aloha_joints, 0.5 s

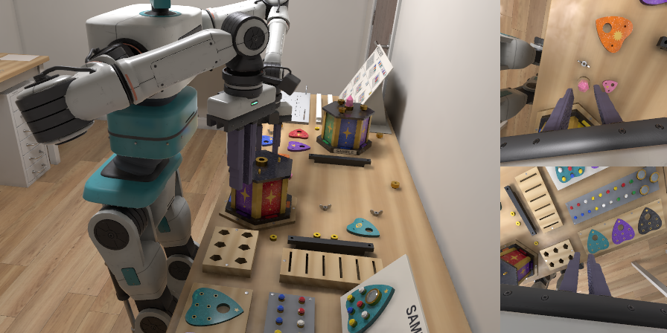R joints 125 81 -103 116 -75 107 -115, 349 -389 287, 0 0 -100, -48 -88 0, 16. L joints 108 35 -127 127 -94 60 25, 334 149 77, 0 0 -100, 89 45 0, 42. Torso joints 394. Base. Camera 471 -1092 683, -13 88 -46, 99 17 4
[1.882, 0.613, -2.223, 2.209, -1.638, 1.049, 0.430, 0.33, 2.180, 1.413, -1.795, 2.028, -1.317, 1.866, -2.002, 0.12, 0.394, 0.000, 0.000, 0.000]

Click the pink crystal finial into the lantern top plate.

[1.741, 0.608, -2.224, 2.159, -1.773, 1.032, 0.540, 0.26, 2.179, 1.415, -1.795, 2.029, -1.318, 1.864, -2.002, 0.12, 0.395, 0.000, 0.000, 0.000]
